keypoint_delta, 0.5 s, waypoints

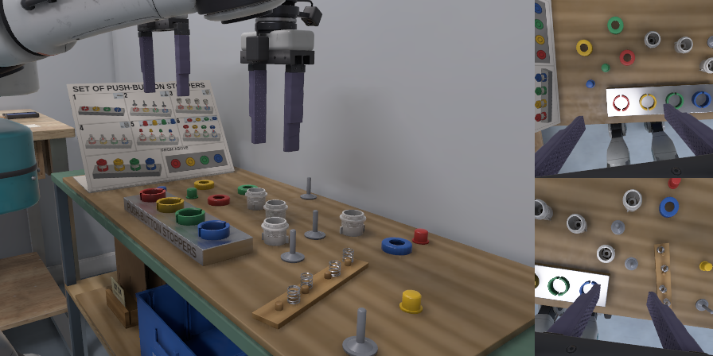R 11 126 750, -1 100 0, 59 0 -81, 76. L -216 63 1017, 0 100 0, 67 0 -75, 128. Base. Camera 344, 0 25 97, 100 0 0

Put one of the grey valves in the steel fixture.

R531625500530499462473499541 L500500500 B500500500
